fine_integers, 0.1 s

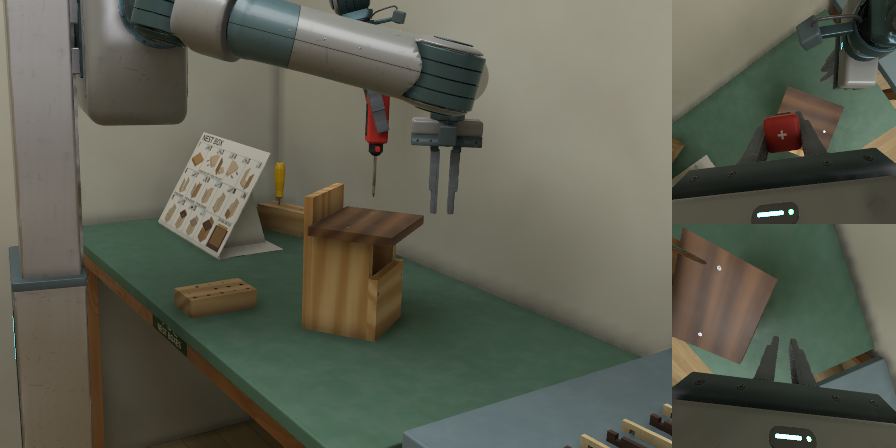R 586 -217 263, 0 0 -100, 89 -46 0, 20. L 524 -60 401, 26 -8 -96, -29 -96 0, 42. Base. Camera -179 -1509 599, 38 89 -25, 92 -38 3
58617,-21694,26309,26787,16383,-24,2003,52427,-6019,40089,30397,-4505,4223,4175,0,0,0

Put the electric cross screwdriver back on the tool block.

58543,-21709,26304,26781,16378,-26,2003,52394,-5316,40704,30545,-3563,4168,3193,12,-10,-2
